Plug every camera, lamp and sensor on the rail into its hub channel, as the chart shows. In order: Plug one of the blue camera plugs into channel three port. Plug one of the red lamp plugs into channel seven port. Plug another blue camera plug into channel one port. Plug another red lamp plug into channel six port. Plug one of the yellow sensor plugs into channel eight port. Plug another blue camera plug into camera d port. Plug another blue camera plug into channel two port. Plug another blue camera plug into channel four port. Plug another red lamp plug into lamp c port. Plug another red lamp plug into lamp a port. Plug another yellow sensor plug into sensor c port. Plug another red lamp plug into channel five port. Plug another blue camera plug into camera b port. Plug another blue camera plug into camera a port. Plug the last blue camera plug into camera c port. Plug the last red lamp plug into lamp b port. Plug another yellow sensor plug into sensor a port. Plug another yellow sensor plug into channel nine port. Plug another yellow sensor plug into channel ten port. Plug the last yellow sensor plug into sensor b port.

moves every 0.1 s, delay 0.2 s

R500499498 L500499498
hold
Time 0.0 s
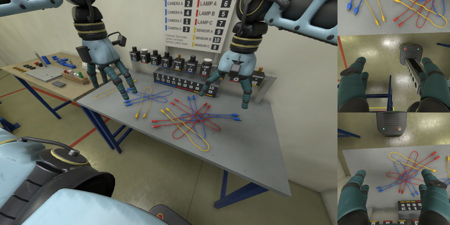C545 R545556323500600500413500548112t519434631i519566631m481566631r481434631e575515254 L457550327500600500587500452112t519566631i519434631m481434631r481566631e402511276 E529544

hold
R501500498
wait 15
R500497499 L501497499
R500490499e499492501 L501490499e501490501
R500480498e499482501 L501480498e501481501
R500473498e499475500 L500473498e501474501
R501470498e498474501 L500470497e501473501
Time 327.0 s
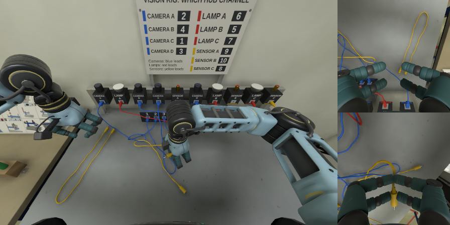C547 R508609296500600500530500405000t519495609i519506608m481511607r481489607e584566295 L428586303501600500400501501025t519521609i519479609m481480609r481520609e376554252 E500547

R507482520500548500500
R507483520500548500500
R506485522500547500500
R505488524500547500500
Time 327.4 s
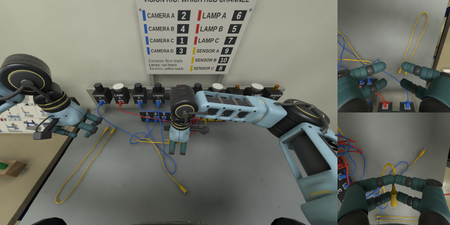C547 R510602303500600500471500404000t519495609i519506608m481511607r481489607e585560295 L428586303500600500400500501025t519521609i519479609m481480609r481520609e376554252 E500547

R505492528501547500500
R504495530501548500500
R503497532501548500500
R503499534500547500500
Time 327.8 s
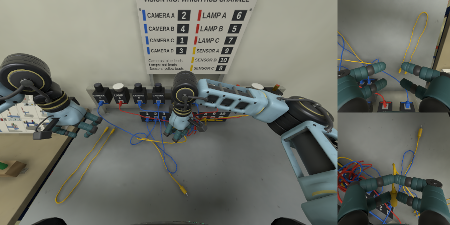C547 R512599313500600500422500437000t519495609i519506608m481511607r481489607e585559296 L428586303500600500400500501025t519521609i519479609m481480609r481520609e376554252 E500547

R503502537500545500500
R503506541500541500500
R503513544499527500500
R503519543498513500500
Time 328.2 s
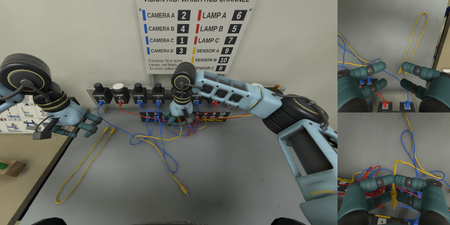C547 R512600327500600499401500488000t519495609i519506608m481511607r481489607e581558297 L428586303500600500400500501025t519521609i519479609m481480609r481520609e376554252 E500547

R502518534498504500500
R502513522
R501507511500499500500
hold
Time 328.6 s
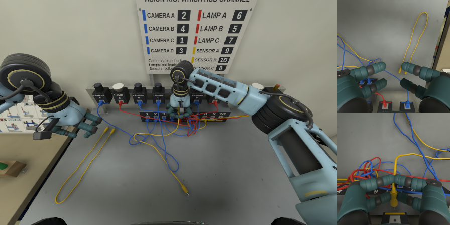C547 R513606340500600495400500501000t519495609i519506608m481511607r481489607e575560298 L428586302500600500400500501025t519521609i519479609m481480609r481520609e376554251 E500547

hold
hold
R501499500
hold
R501499499
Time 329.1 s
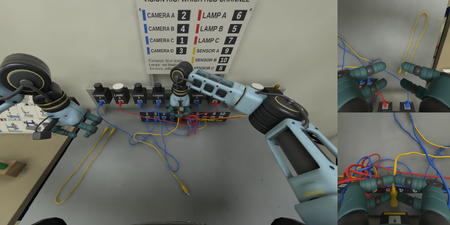C547 R513607341500600495400500500000t519495609i519506608m481511607r481489607e574560299 L428586302500600500400500501025t519521609i519479609m481480609r481520609e376554252 E500547

hold
hold
R501497505
R500495511
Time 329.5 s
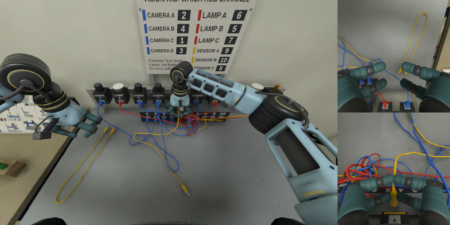C547 R513606341500600495400500500000t519495609i519506608m481511607r481489607e574560299 L428586302500600500400500501025t519521609i519479609m481480609r481520609e376554252 E500547

R500496513
R500498511
R501499508
R502499507
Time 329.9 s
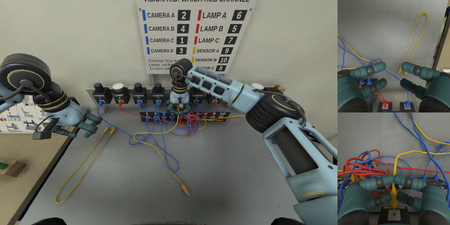C547 R513606346500600495400500500000t519495609i519506608m481511607r481489607e571559299 L428586302500600500400500501025t519521609i519479609m481480609r481520609e376554252 E500547

R502499507
R501499507
hold
R501499502
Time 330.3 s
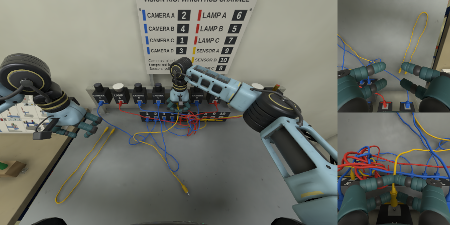C547 R513605349500600495400500500000t519495609i519506608m481511607r481489607e569558300 L428586302500600500400500501025t519521609i519479609m481480609r481520609e376554252 E500547

hold
hold
R501499503
R501498506
R501498510
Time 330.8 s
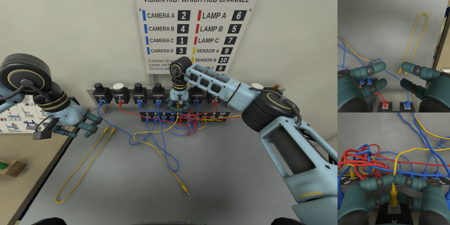C547 R513605349500600495400500500000t519495609i519506608m481511607r481489607e568558300 L428586303500600500400500501025t519521609i519479609m481480609r481520609e376554252 E500547

R501499511
hold
R501500508
hold
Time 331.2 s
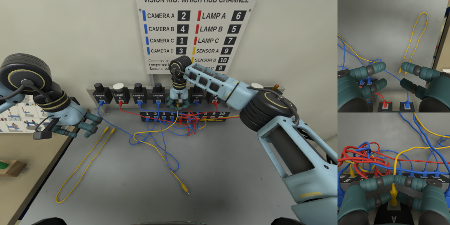C547 R513605352500600496400500500000t519495609i519506608m481511607r481489607e566558301 L428586303500600500400500501025t519521609i519479609m481480609r481520609e376554253 E500547

hold
hold
R502500501
R502498498t500509491i500486487m500488490r500513489
